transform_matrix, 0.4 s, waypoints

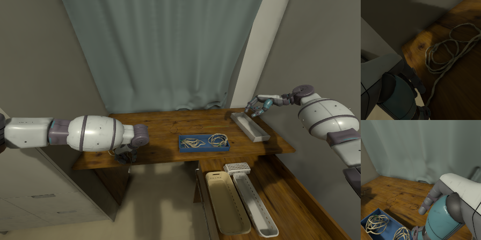R 811 -437 356, -22 66 -72, 91 40 9, 16, tips 21 33 153, 23 84 155, 9 54 93. L 630 311 131, 1 0 -100, 0 -100 0, 30, tips 21 -33 153, 30 -83 154, 5 -83 154. Base. Head 0 35. Camera 174 0 750, 81 0 -58, 0 -100 0
right matrix: -0.341 0.914 -0.219 0.811 0.638 0.396 0.660 -0.437 0.690 0.085 -0.719 0.356; gripper: 0.016; thumb: 0.021 0.033 0.153; index: 0.023 0.084 0.155; middle: 0.009 0.054 0.093
left matrix: 1.000 -0.002 0.008 0.630 -0.002 -1.000 -0.003 0.311 0.008 0.003 -1.000 0.131; gripper: 0.030; thumb: 0.021 -0.033 0.153; index: 0.030 -0.083 0.154; middle: 0.005 -0.083 0.154
base: 0.000 0.000 0.000
head: -0.001 0.619

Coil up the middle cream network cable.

right matrix: -0.341 0.914 -0.220 0.811 0.638 0.397 0.660 -0.437 0.690 0.085 -0.719 0.355; thumb: 0.021 0.032 0.153; index: 0.022 0.084 0.155; middle: 0.009 0.055 0.093
left matrix: 0.974 -0.086 0.212 0.590 -0.082 -0.996 -0.023 0.308 0.213 0.005 -0.977 0.140; gripper: 0.034; thumb: 0.022 -0.031 0.153; index: 0.030 -0.085 0.154; middle: 0.005 -0.085 0.154
